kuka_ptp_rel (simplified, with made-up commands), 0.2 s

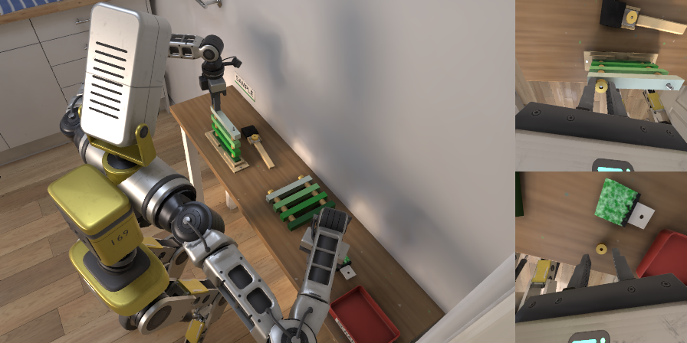R joints 116 105 -119 127 -97 91 10, 273 -417 50, 0 0 -100, 24 -97 0, 38. L joints 106 38 -96 97 103 -93 -150, 456 159 166, 0 0 -100, -46 -89 0, 20. Torso joints 336. Base. Camera -201 -595 973, 50 43 -76, 67 -74 2

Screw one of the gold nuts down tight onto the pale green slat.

L: PTP_REL {A1 -1.08, A2 0.01, A3 1.48, A4 0.00, A5 -0.82, A6 -0.88, A7 -12.68}
L: GRIP(0.0)
